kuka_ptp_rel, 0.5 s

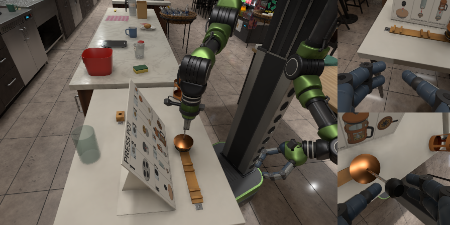R joints -38 43 43 1 -81 163, 536 103 190, -33 -47 -82, -47 -67 57, 36, tips 0 -27 145, 12 26 147, -12 27 147. L joints 63 -10 85 54 -110 -6, 377 370 91, 80 -19 -57, -24 -97 0, 24, tips 0 21 146, 12 -20 147, -12 -20 146. Torso joints 831. Base. Camera 885 546 642, -41 -67 -62, -88 48 5

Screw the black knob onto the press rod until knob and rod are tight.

R: PTP_REL {A1 -4.86, A2 -11.18, A3 19.45, A4 3.17, A5 -11.40, A6 -51.29}
R: GRIP(37.4)
L: PTP_REL {A1 -0.03, A2 -0.04, A3 0.06, A4 0.01, A5 0.03, A6 0.02}
L: GRIP(23.9)
